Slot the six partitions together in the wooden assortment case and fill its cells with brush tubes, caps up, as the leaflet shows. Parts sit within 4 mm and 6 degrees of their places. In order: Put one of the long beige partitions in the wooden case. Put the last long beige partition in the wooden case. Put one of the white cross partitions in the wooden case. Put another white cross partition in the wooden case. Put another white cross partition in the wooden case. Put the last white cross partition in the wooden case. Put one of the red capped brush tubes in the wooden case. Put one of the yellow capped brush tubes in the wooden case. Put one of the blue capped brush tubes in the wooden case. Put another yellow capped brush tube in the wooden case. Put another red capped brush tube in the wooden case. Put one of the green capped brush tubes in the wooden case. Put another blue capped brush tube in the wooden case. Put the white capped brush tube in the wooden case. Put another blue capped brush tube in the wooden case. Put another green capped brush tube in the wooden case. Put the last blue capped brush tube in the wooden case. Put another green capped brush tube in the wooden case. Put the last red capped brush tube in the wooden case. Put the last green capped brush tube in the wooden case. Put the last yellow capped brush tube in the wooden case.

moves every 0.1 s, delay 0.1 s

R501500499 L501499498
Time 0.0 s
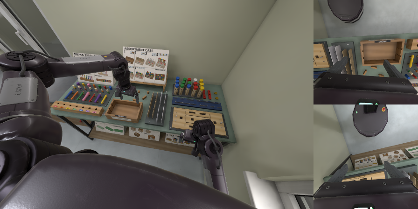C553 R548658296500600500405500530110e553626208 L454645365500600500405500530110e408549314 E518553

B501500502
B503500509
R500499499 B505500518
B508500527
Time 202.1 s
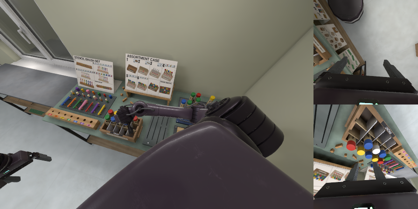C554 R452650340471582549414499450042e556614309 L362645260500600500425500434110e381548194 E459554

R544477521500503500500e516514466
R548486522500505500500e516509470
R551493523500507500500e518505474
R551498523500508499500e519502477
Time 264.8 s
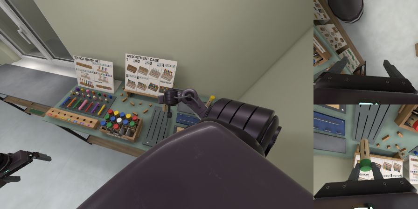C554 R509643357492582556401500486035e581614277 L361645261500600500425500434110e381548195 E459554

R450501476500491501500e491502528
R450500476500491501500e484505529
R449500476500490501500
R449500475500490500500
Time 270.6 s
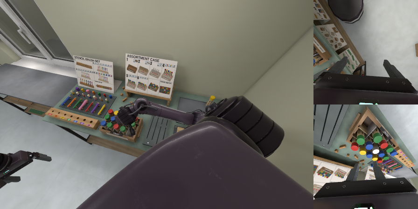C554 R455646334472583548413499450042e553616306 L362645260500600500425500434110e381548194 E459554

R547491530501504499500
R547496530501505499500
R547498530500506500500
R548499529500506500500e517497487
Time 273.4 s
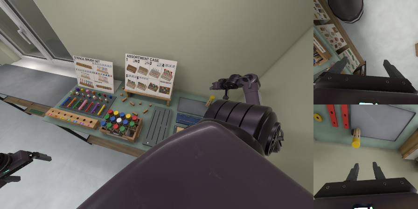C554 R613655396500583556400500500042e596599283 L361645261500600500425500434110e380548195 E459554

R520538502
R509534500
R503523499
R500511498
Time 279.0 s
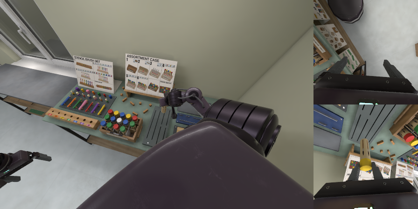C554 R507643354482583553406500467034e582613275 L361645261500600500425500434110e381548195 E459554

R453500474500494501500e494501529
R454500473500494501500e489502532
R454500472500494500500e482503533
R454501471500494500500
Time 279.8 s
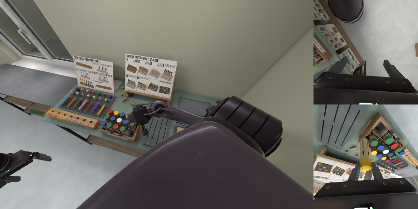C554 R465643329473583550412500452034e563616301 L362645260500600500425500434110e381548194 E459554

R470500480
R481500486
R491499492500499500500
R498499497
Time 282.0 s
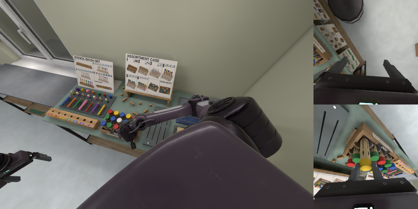C554 R453668322472583549413500451034e551604322 L362645260500600500425500434110e381548194 E459554

R502521499
R502511498
R502504499
hold
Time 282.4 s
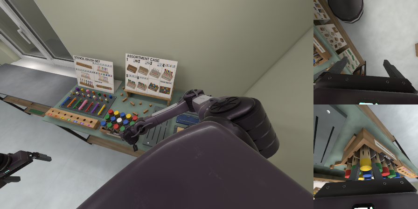C554 R453678322472583549413500450034e547601326 L362645260500600500425500434110e381548194 E459554

hold
hold
R502501499500500500510
R502501499500500500508
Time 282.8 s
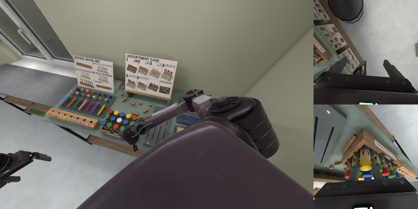C554 R453678322472583548413500450034e547601326 L362645260500600500425500434110e381548194 E459554

hold
hold
hold
hold
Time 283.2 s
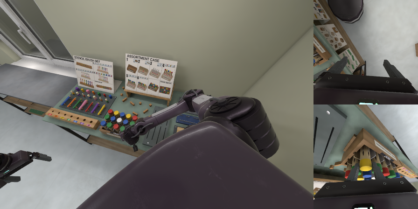C554 R453679322472583549413500450042e547601326 L362645260500600500425500434110e381548194 E459554

R501495500
R501488500
R502477499500500500540
R504465499500500500540
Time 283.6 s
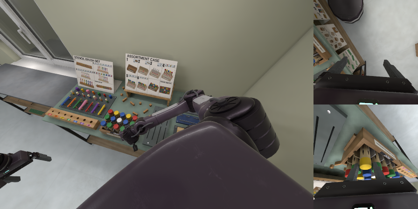C554 R453676322472583548413500450042e548601326 L362645260500600500425500434110e381548194 E459554

R510458502500500500540
R520458506500500500540
R532463510500500500540
R541470512501500500536
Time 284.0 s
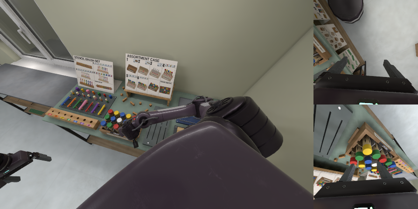C554 R459657323472583548413499450081e563607315 L362645260500600500425500434110e381548194 E459554

R546477513
R548483514e541490479
R549489515e542478487
R550493516500501500500e545459501
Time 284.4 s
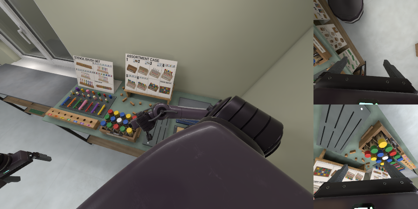C554 R479648329471583548414499450110e583601307 L362645260500600500425500434110e381548194 E459554

R546496513e541447510
R538498510
R532499508
R529499508
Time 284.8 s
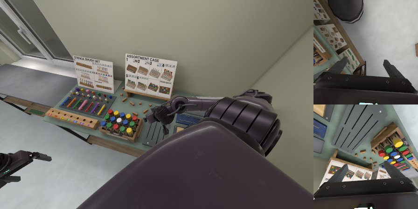C554 R497646335472583548413499450110e597574314 L361645261500600500425500434110e381548194 E459554

R523500506
R518500504
R517500503e471439526
R516499503e480459512
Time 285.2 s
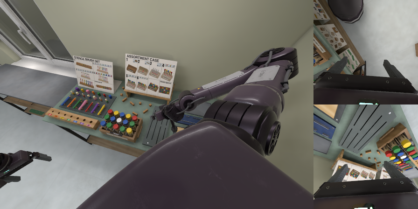C554 R505646338472583548413499450110e592548326 L361645261500600500425500434110e381548194 E459554

R513498503e491478503
R509499501e498491500
hold
R503500499
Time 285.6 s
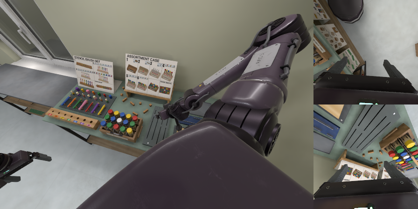C554 R510646339472583548413499450110e586535329 L362645260500600500425500434110e381548194 E459554

hold
hold
hold
hold
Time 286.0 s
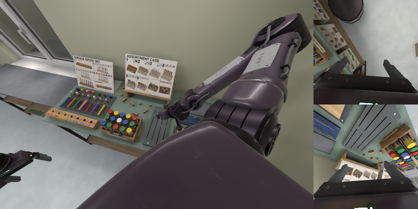C554 R510647339472583548413499450110e586535329 L362645260500600500425500434110e381548194 E459554

hold
hold
hold
hold
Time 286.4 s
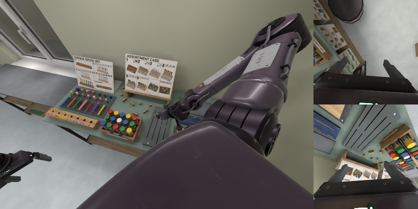C554 R510646339472583548413499450110e586535329 L362645260500600500425500434110e381548194 E459554

hold
hold
hold
hold
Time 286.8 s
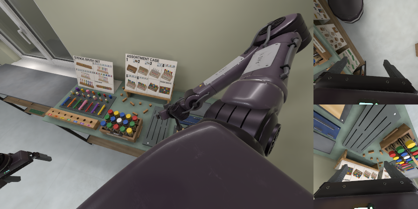C554 R510646339472583548413499450110e586535329 L362645260500600500425500434110e381548194 E459554

done
